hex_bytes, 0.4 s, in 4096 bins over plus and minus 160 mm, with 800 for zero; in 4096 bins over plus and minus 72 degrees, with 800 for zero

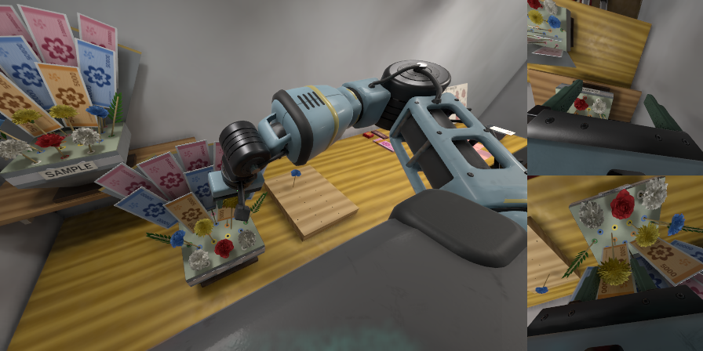R -84 355 305, -25 93 26, -90 -13 -42, 53. L -535 79 200, 0 100 0, -90 -1 -43, 110. Base. Head -26 41. Camera 650, 0 66 75, 100 0 0

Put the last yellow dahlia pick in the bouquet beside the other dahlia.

80D86C8CE80080080091A800800800800800800000800800800800800
